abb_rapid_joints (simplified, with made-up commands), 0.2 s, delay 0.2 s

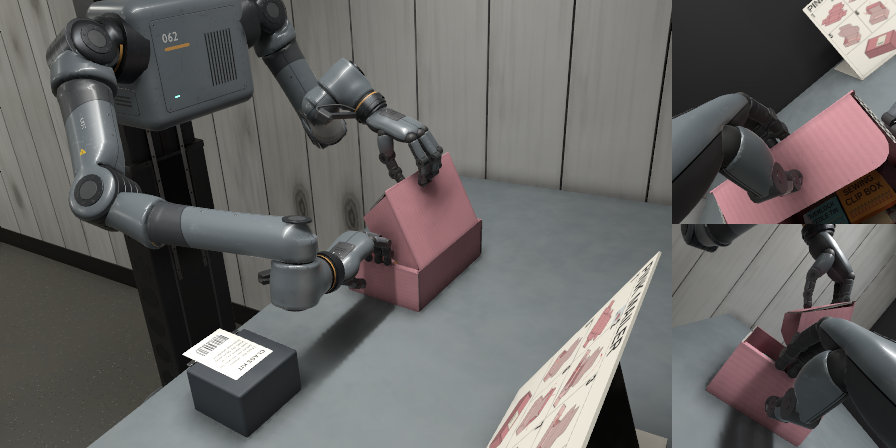R joints 32 30 -28 68 117 -73 -88, 553 -57 77, -4 63 -78, -4 78 63, 33, tips 17 22 123, 26 71 124, 6 73 125, -15 72 121. L joints 17 18 -36 118 -12 -83 46, 561 86 201, 25 2 -97, -97 -4 -25, 32, tips 18 -25 123, 26 -73 125, 6 -74 124, -15 -72 121. Torso joints 693. Base. Camera 1158 -808 627, -60 68 -43, 77 63 -8
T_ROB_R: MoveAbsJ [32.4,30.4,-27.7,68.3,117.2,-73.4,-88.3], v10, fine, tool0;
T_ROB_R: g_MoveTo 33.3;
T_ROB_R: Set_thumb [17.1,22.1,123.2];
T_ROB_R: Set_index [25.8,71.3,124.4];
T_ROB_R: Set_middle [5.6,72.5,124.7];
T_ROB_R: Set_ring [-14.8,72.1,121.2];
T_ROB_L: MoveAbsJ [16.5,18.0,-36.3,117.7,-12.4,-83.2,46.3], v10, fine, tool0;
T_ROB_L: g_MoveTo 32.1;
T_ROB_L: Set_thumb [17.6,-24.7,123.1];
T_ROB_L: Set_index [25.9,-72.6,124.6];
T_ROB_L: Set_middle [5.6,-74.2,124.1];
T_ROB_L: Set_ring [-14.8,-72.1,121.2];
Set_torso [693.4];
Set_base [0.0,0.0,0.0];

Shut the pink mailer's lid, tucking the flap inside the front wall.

T_ROB_R: MoveAbsJ [33.2,29.5,-28.9,66.0,115.8,-73.2,-88.1], v50, fine, tool0;
T_ROB_R: g_MoveTo 18.4;
T_ROB_R: Set_thumb [17.2,21.9,123.2];
T_ROB_R: Set_index [26.2,71.8,124.3];
T_ROB_R: Set_middle [5.6,57.7,121.9];
T_ROB_R: Set_ring [-15.2,72.1,121.2];
T_ROB_L: MoveAbsJ [6.3,22.2,-42.2,118.6,-30.7,-67.7,56.6], v300, fine, tool0;
T_ROB_L: g_MoveTo 31.9;
T_ROB_L: Set_thumb [17.6,-24.2,123.4];
T_ROB_L: Set_index [26.1,-71.6,124.5];
T_ROB_L: Set_middle [5.6,-74.6,124.1];
T_ROB_L: Set_ring [-15.1,-69.9,120.9];
Set_torso [692.3];
